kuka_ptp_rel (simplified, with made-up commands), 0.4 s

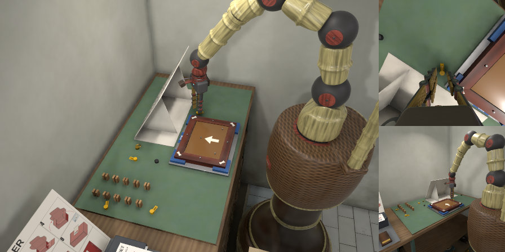R joints 33 10 49 86 -4 32 132, 479 -305 55, 2 -6 -100, -30 95 -6, 28. Torso joints 297. Base. Camera 576 845 1035, -3 -72 -69, -100 7 -3

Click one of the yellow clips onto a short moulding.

PTP_REL {A1 -0.10, A2 0.28, A3 -0.04, A4 -0.27, A5 0.00, A6 0.06, A7 0.11}
